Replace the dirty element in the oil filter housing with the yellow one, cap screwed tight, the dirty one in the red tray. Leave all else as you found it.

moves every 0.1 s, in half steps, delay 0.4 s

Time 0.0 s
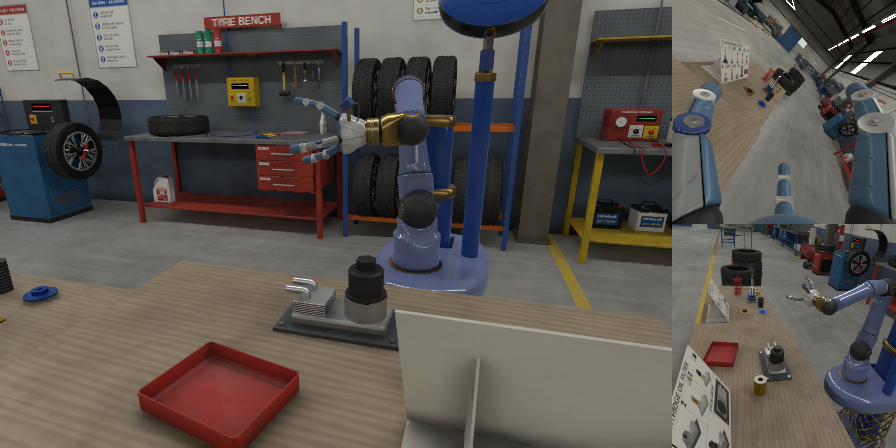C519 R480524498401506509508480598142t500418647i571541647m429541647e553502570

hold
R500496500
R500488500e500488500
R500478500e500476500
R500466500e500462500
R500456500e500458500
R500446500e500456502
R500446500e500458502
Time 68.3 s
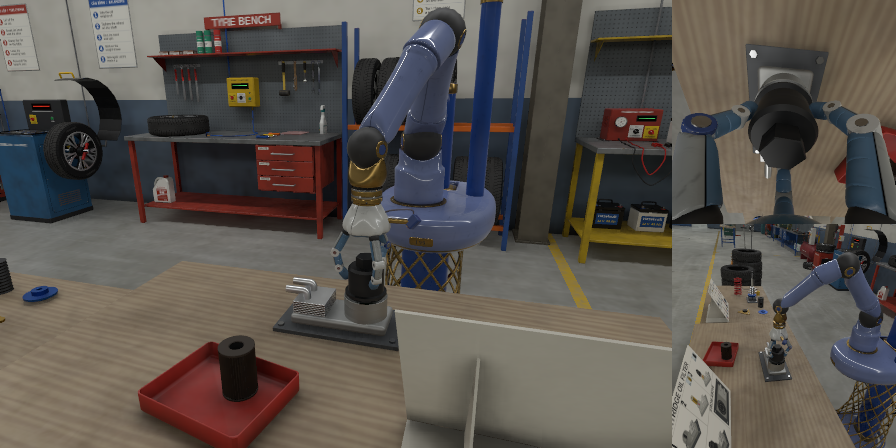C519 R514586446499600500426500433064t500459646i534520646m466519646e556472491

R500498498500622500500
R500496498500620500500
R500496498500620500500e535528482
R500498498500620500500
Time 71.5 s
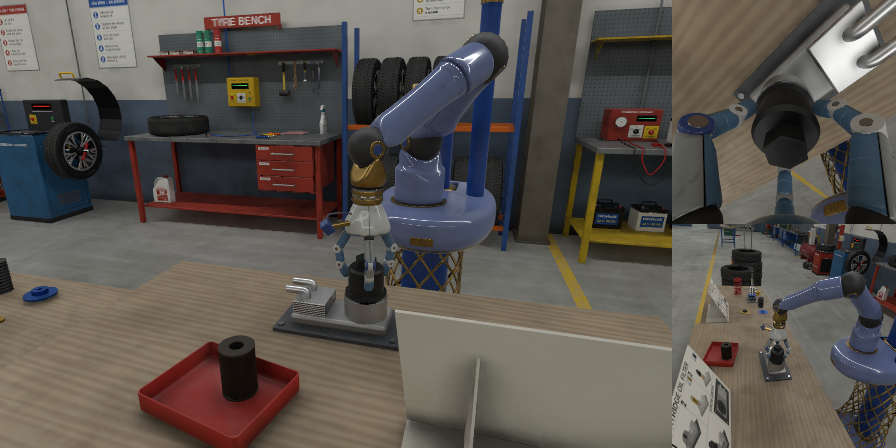C519 R515586445500600500490500599073t500455646i539523646m462523646e575484482

R498498500500378500500
R500498500500378500500
R500500500500380498500e468482514
R500500500500380498500
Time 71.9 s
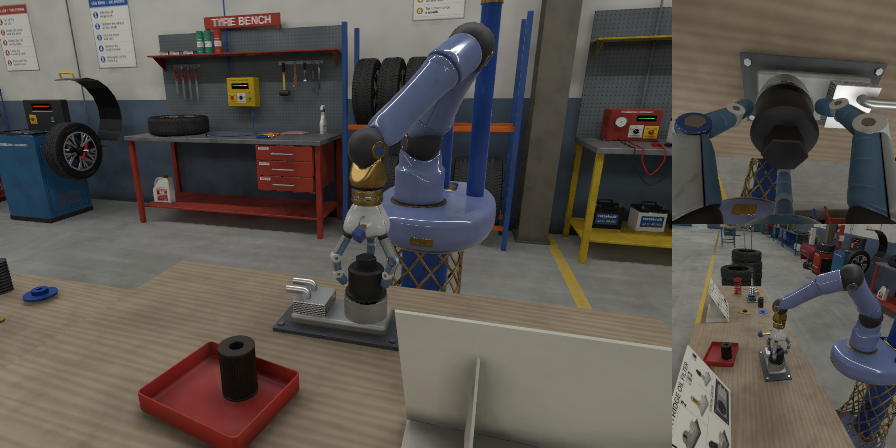C519 R515587445500600500419500559078t500453646i541524646m460523646e568479485

R500500500500380500500
R500500502500378500500
R500500502502380500500
R500500500502380498500
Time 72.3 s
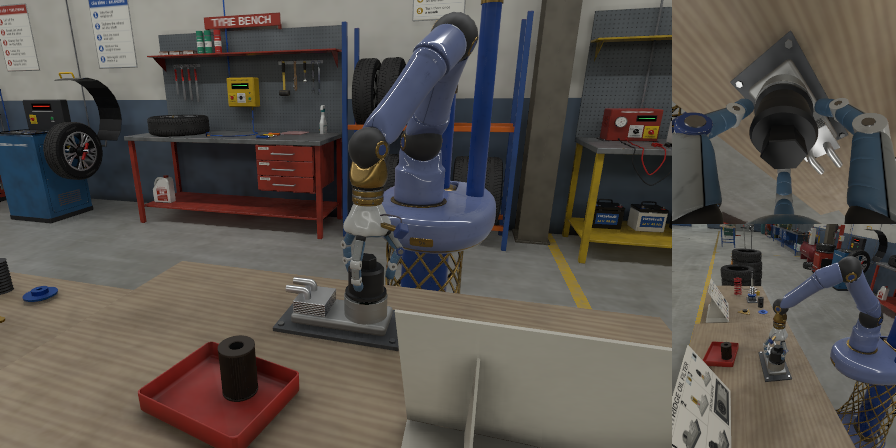C519 R515586445500600500403500475078t500453646i541524646m460523646e561474489

R500498500500380498500
R500498500500378498500e470492515
R500500500500378498500
R502500500500378498500
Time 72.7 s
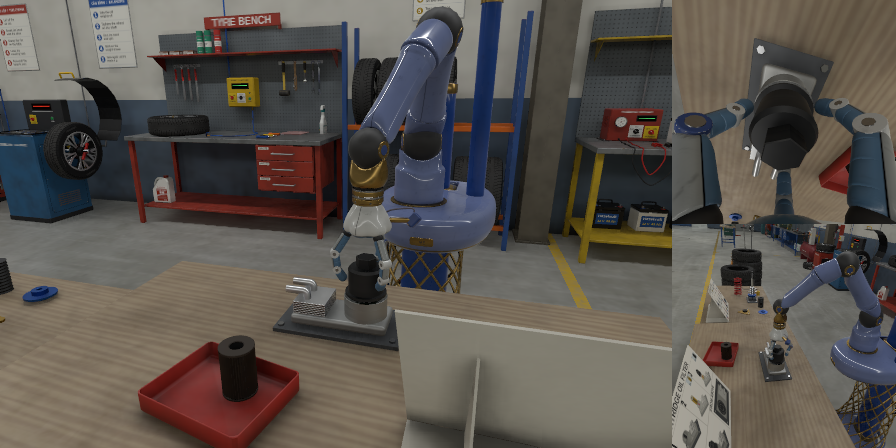C519 R515587446499600500457500410078t500453646i541524646m460523646e554471492

R500500500498380498500
R500500502498380498500
R500500500500380500500
R500498500500380500500e474500513
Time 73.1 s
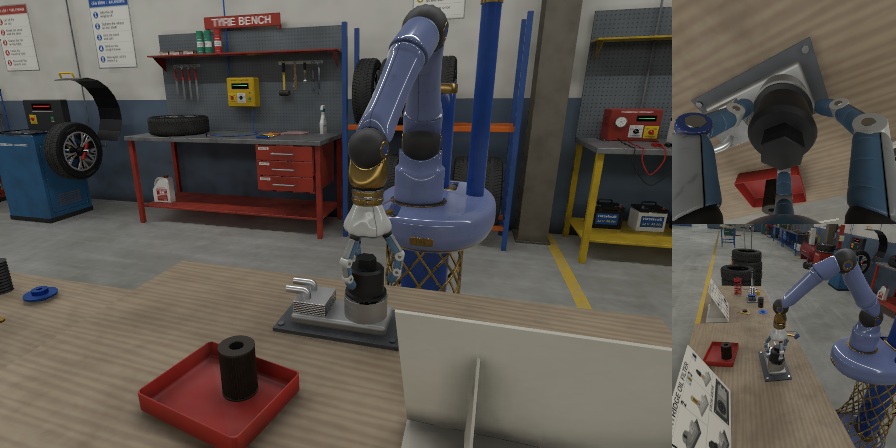C519 R514586445500600500552500414078t500453646i541524646m460523646e545469496

R500498500500412498500
R500500502498456498500
hold
R502500500
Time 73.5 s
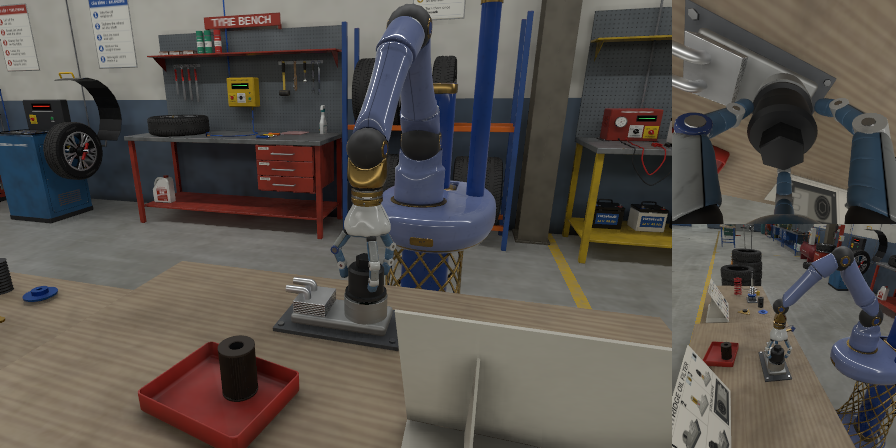C519 R514586445499600500599501485078t500453646i541524646m460523646e538469499

hold
hold
R500500500500502500500t500503500i497498500m503498500
R500500500500506500500t500505500i496497500m504497500
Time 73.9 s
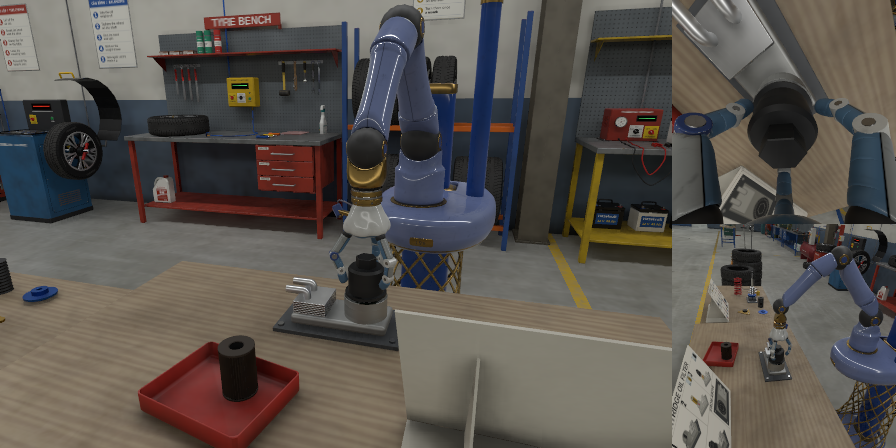C519 R514586446500600499599500515078t500453646i541524646m460523646e536469500

R500500500500506500500i496497500
R500498500502508500500t500505500i496498500m504498500
R500498500502514500500t500501500i499500500m501500500
R500500500500528500500t500508499i490494498m510494498
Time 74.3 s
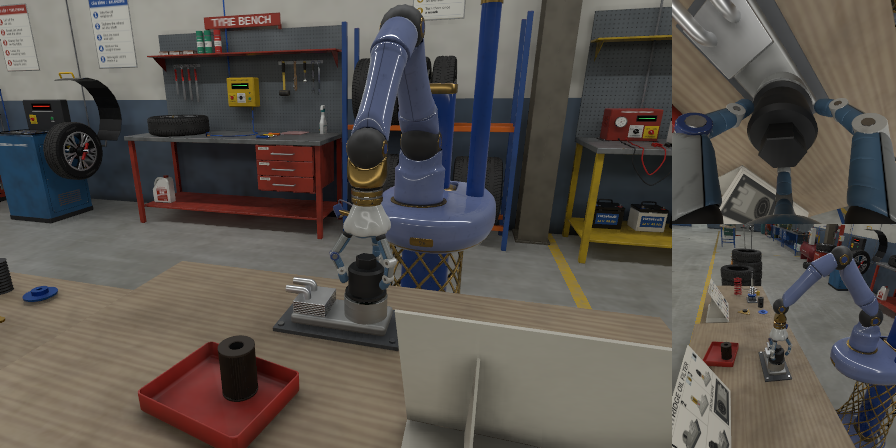C519 R515586445500600499599500514075t500455646i540523646m461523646e537469500

R500500502500564502500t500518496i478487493m522487493
R500500502500600502500t500527492i468482487m530482487
R500500502502616502500t500524493i473484489m526485489
R500500502502622500500t500520494i478486492m522488492
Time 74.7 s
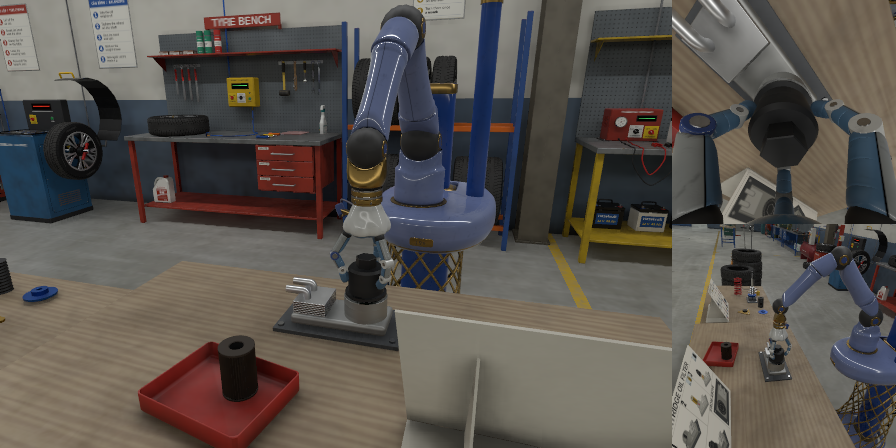C519 R514586445500600500600500505068t500457647i537521647m464521646e537469499

R500500502500620500500t500516496i482488494m519491494e537504481
R500500502500622502500t500514496i485489495m516492495
R502500502502622502500t500512497i487490496m515493496
R502498502502620500500i488490496m514493496
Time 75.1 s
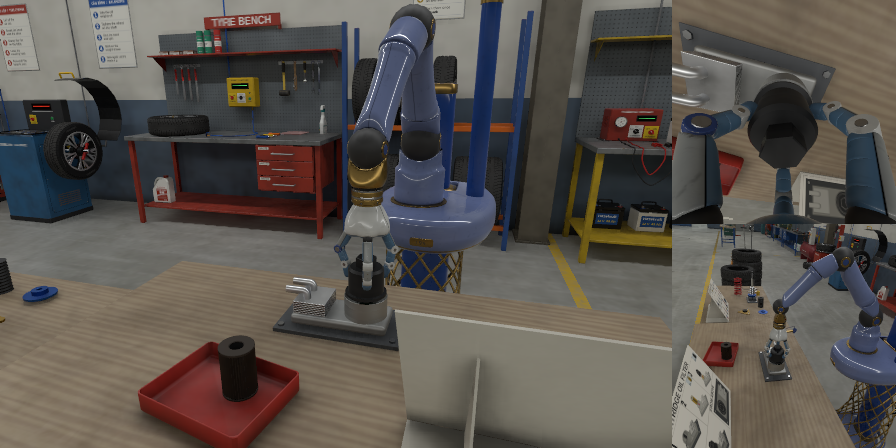C519 R514587445500600500573500431063t500459646i533520646m467518646e543469497

R502498502500620500500
R502500502500622502500t500511497
R504498499502622502500t500512497
R504498499502620500500i487489496m514492496
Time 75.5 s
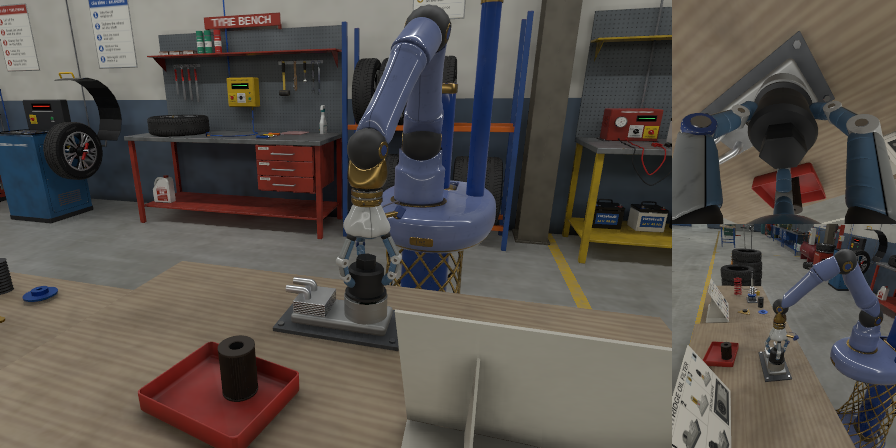C519 R514587445499600500504500400063t500459646i534521646m466519646e549470494

R502498500500622500500e541518481
R504498497500622500500
R504498497500620500500
R502498498500620500500
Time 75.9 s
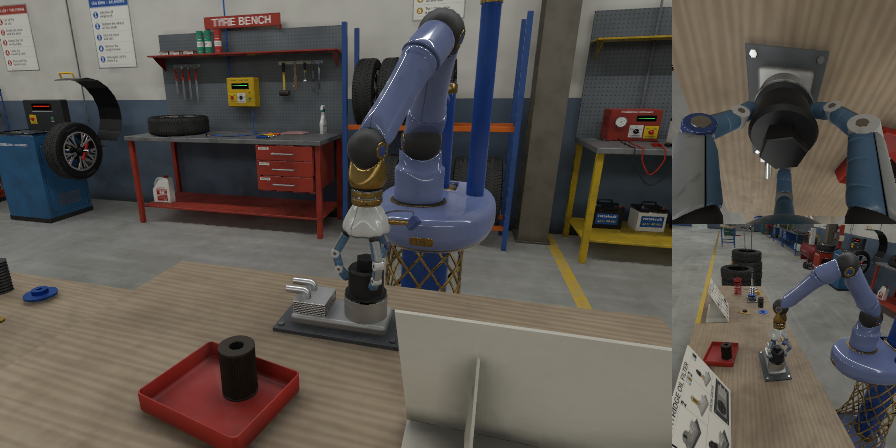C519 R514587446500600500419500441064t500459646i534521646m467520646e557473490

R501498496500620500500
R501498496500622500500
R501498496500622500500e539530481
R501498496500620500500
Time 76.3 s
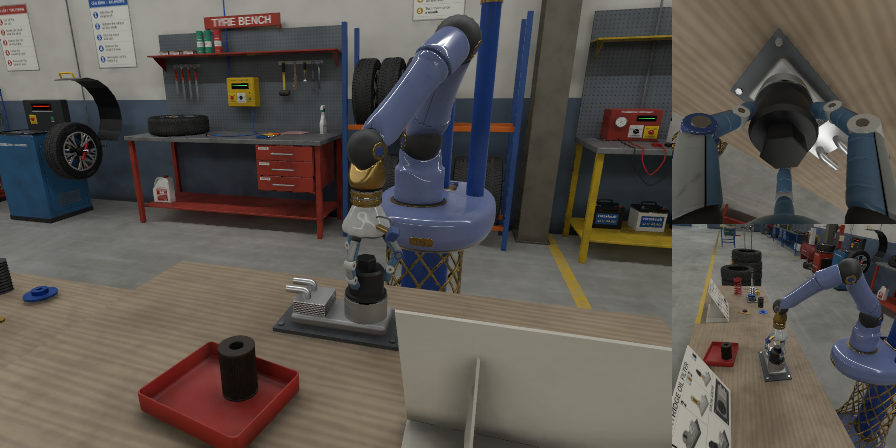C519 R514587446500600500403500524064t500459646i534520646m467520646e565477486

R499498496498620502500
R499498496498614502500i486488496m514490496
R499496496498574500500
hold
